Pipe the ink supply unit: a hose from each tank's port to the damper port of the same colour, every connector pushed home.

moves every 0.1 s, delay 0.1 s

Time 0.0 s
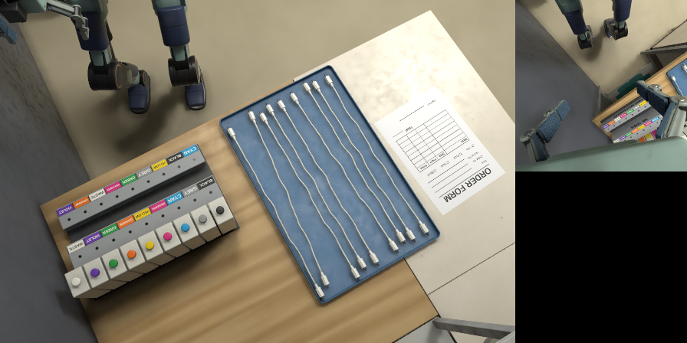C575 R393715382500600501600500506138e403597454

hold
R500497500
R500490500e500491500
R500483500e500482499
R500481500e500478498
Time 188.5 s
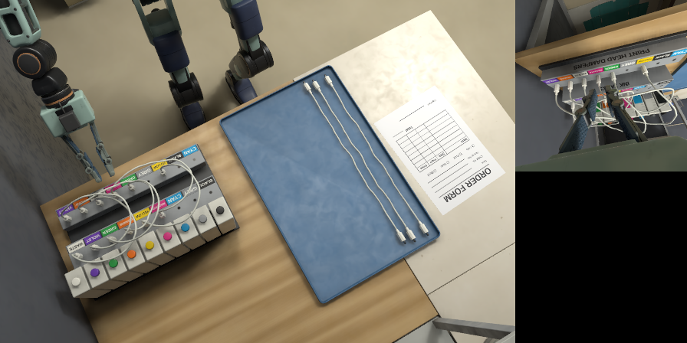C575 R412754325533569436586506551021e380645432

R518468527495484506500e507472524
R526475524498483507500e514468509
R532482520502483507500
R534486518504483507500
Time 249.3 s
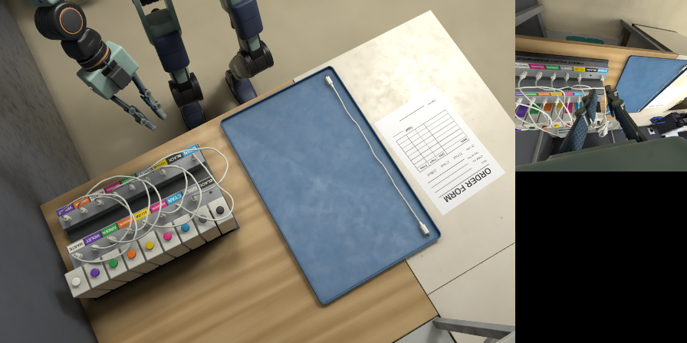C575 R448738348544586473557496582021e400616427

R546489511501480498500
R547491509500481498500
R548493508497482499500
R549494508495482499500
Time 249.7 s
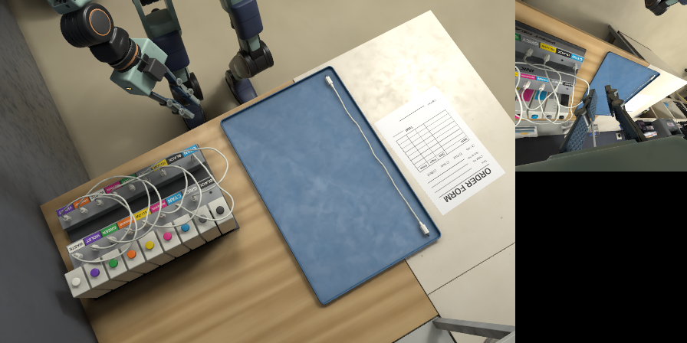C575 R466735352551585486533496594021e402616422

R550495506494482498500
R550496504492483498500
R550497503490484498500
R549498503489485498500
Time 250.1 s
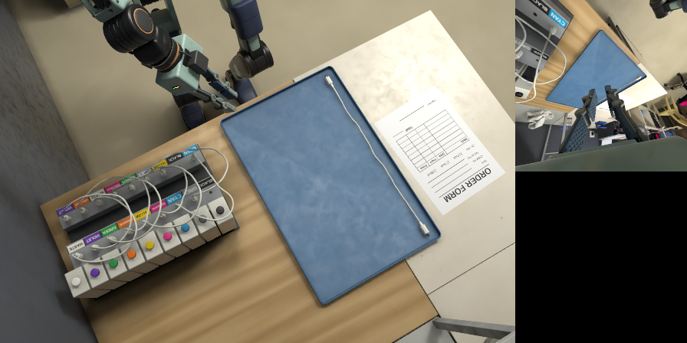C575 R490732354556583491504508600021e407618411

R548500502488486498500
R548501501487486498500
R548501501487486498500
R547500501487486498500
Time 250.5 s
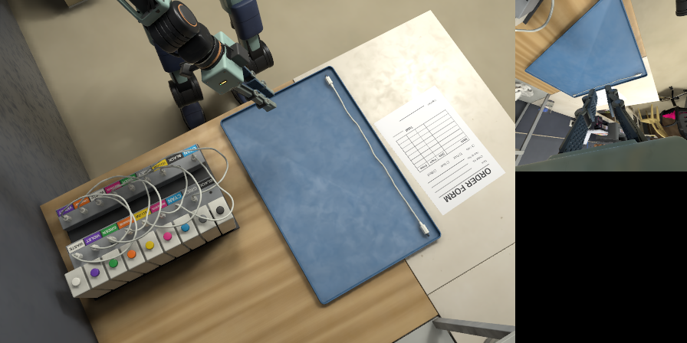C575 R509733355559580489486524596021e413619403

R545500501487487498500
R546500501487487498500
R547501500487487498500
R547501500487487498500
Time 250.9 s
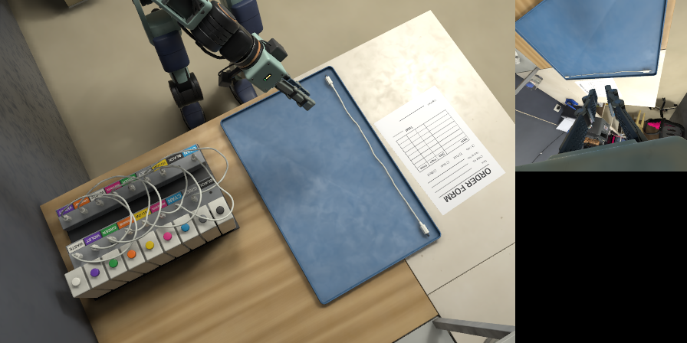C575 R532733355564575486466545583021e428620391

R545502499486487499500
R543502496486487500500
R540503493486488501500
R537505491485489502500
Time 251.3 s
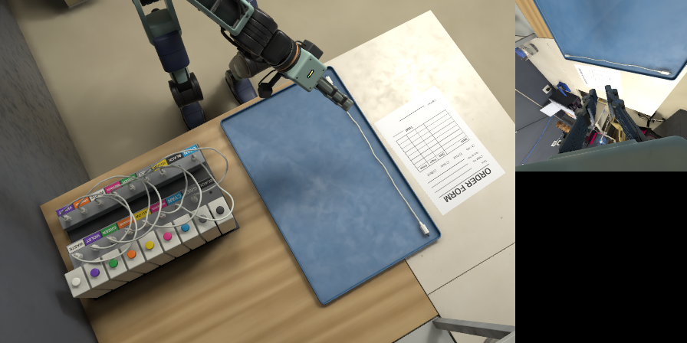C575 R551734353567572484451560563021e446621384

R535507488485489504500
R533507485485490505515
R528507483485492506500
R526508482484492506500
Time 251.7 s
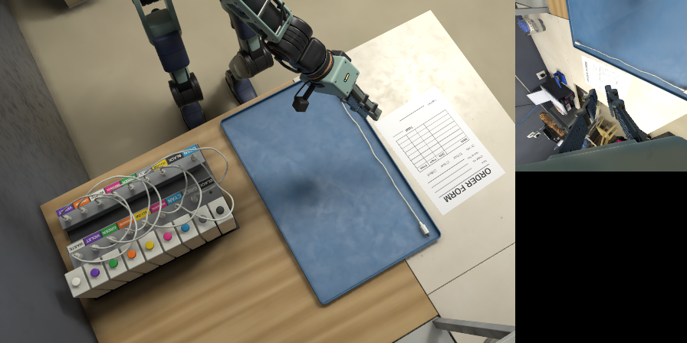C575 R564737348566572479440567543021e462620382

R524509481484492507500
R522510479484493508500
R521510477484495508500
R519511476484495508500e551506518
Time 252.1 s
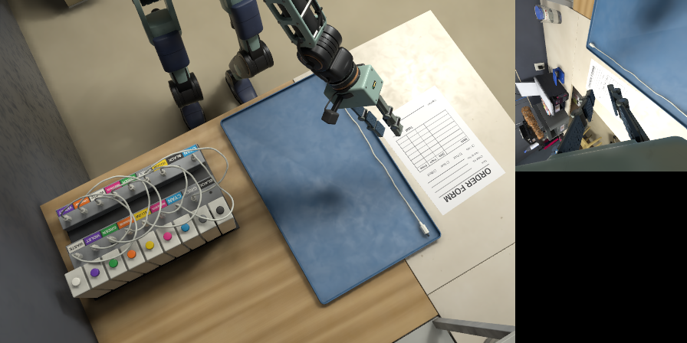C575 R575743338560573468427567516036e489620388

R516512475483495509500e549510519
R514512474483496509500
R515512474483496509500
R515513473484496509500
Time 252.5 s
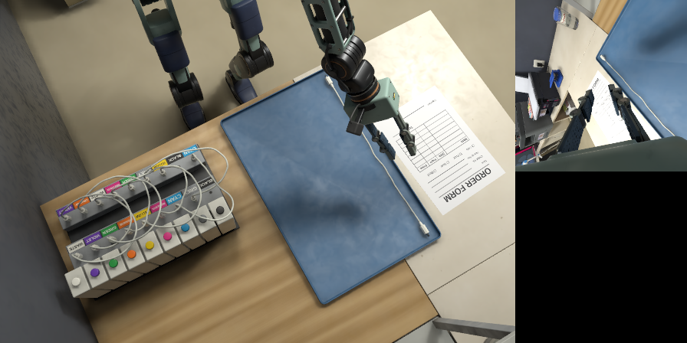C575 R582747328555572457420559496036e504624393

R514513473484497509500
R513513474483497509500
R514513474483496510500
R513513473484496510500
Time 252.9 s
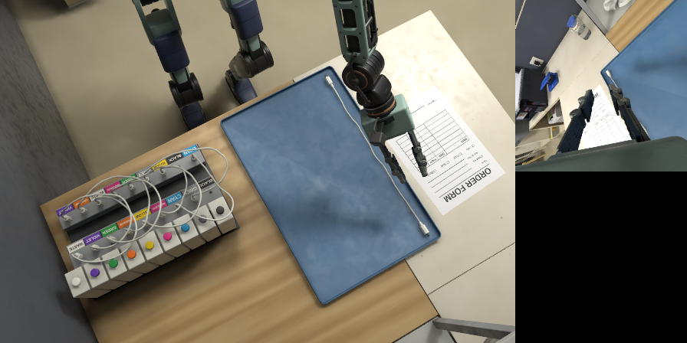C575 R589753315548566442413542475036e527639404

R513513473484497509500
R513514474483497509500
R513514474483496509500
R513514473483496508500
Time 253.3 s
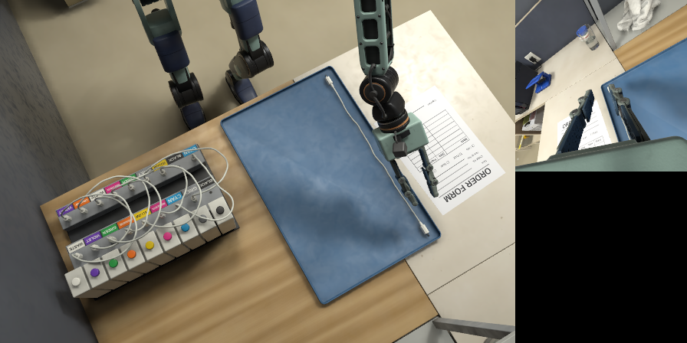C575 R596758303544557431410522461036e540659412

R512517473484496508500
R512522476485497508500
R507529483489498506500
R503534491494499503500
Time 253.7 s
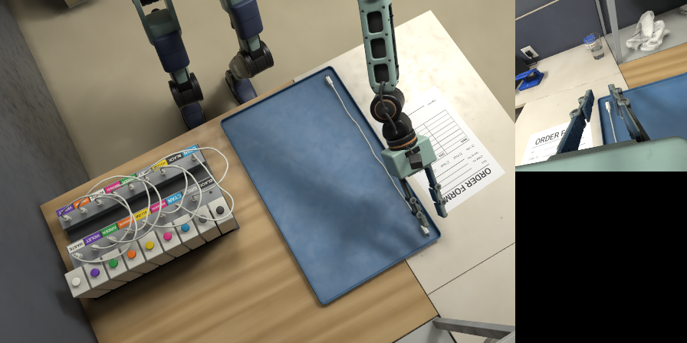C575 R602766294543547423412502453036e544685416

R498531495497500501500
R496522497
R496511499
hold
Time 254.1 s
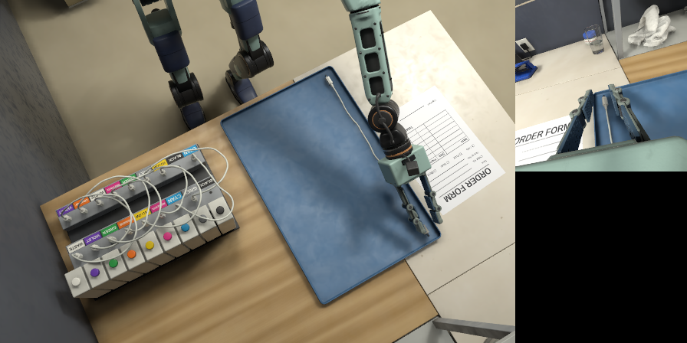C575 R602775293543545422412500452036e542697416

hold
hold
hold
hold
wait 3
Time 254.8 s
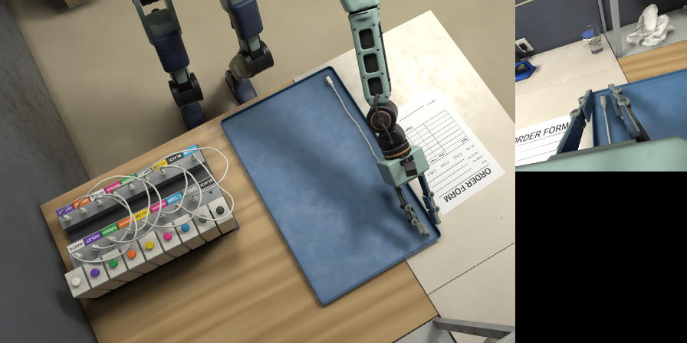C575 R602776293542545422412500453036e542698416

R500500499
hold
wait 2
R502506500500500500485
R504512500
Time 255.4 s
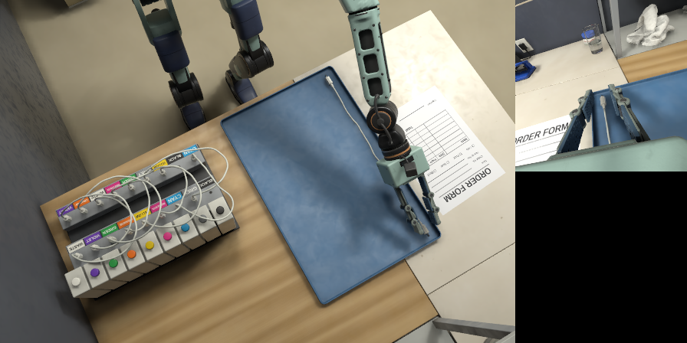C575 R602776292542545422412500453036e542698416

R503515500
R502513501
R501511501
R500509500500500500500
